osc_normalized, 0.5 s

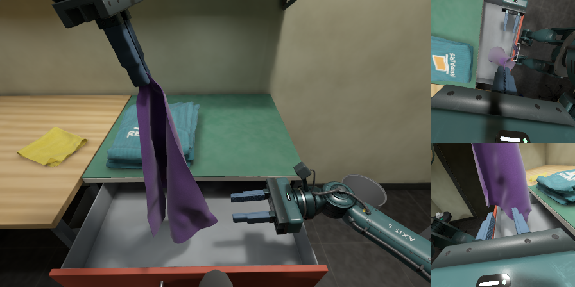R 375 -47 898, -3 100 -10, 100 3 0, 39. L 389 101 1187, 1 -21 -98, -100 1 -1, 2. Base. Head 0 40. Camera 114 0 1298, 77 0 -64, 0 -100 0

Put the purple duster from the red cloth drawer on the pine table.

[-0.156, 0.150, 0.073, -0.110, -0.001, 0.139, 0.30, 0.000, 0.000, 0.000, 0.000, 0.000, 0.000, 1.00, 0.000, 0.000, 0.000, 0.000, 0.000]
